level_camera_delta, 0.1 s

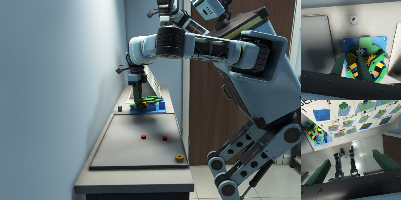R 78 35 1352, 0 100 0, 5 0 100, 110. L -66 294 1095, 0 100 0, 30 0 95, 31. Base. Camera 1181, -1 27 96, 100 3 0

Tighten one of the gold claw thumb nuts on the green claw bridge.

R500501500 L500500500500441500500 B500500500
